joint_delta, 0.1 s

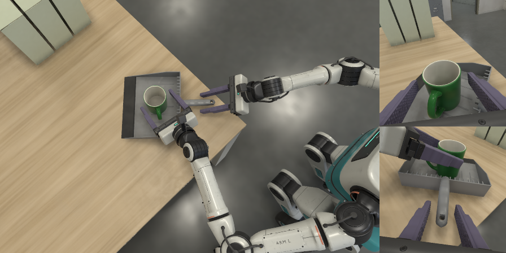R joints 60 -7 -63 70 -149 54 23, 602 225 40, 56 58 -59, 72 -70 0, 51. L joints 60 60 -63 89 -132 31 32, 709 349 81, 88 -16 -44, -17 -98 0, 106. Torso joints 200. Camera 366 522 1148, 18 -17 -97, -70 -72 0

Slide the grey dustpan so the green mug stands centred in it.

R501500501501502500498505 L494573529606511548547503
